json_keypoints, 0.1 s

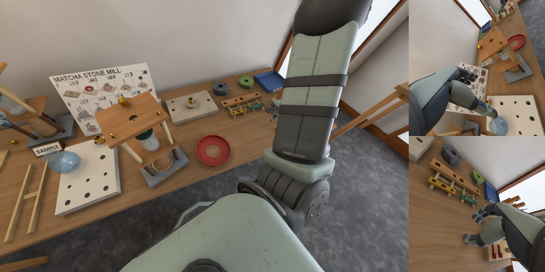R 313 -538 132, 0 0 -100, 75 -66 0, 38, tips 13 14 105, 20 65 106, 5 64 105, -8 34 55. L 440 251 420, 0 -1 -100, -48 88 -1, 79, tips 12 7 104, 18 -85 105, 4 -85 106, -10 -85 103. Base. Head -32 57. Camera 112 -37 629, 46 -28 -84, -52 -85 0
{"right": {"points": [313.4, -538.7, 252.4, 291.3, -519.1, 132.6, 334.6, -557.5, 132.3], "thumb": [12.8, 14.0, 104.7], "index": [19.9, 64.6, 105.6], "middle": [5.2, 64.4, 105.0], "ring": [-8.2, 33.5, 55.5]}, "left": {"points": [440.3, 252.2, 540.1, 416.7, 295.2, 419.8, 464.1, 207.8, 420.4], "thumb": [12.1, 6.8, 104.3], "index": [17.7, -85.4, 105.5], "middle": [3.7, -85.0, 105.6], "ring": [-10.3, -85.3, 102.7]}, "base": [0.0, 0.0, 0.000], "head": [-0.551, 0.999]}

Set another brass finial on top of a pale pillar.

{"right": {"points": [294.0, -574.3, 217.8, 274.5, -552.3, 98.0, 312.5, -595.5, 97.7], "thumb": [12.9, 14.0, 104.7], "index": [19.9, 65.0, 105.5], "middle": [5.1, 64.5, 105.0], "ring": [-8.2, 33.5, 55.6]}, "left": {"points": [440.4, 252.2, 540.0, 416.8, 295.2, 419.7, 464.3, 207.7, 420.3], "thumb": [12.1, 6.6, 104.7], "index": [17.6, -85.2, 105.9], "middle": [3.8, -85.1, 105.5]}, "base": [0.1, 0.2, 0.000], "head": [-0.548, 1.000]}
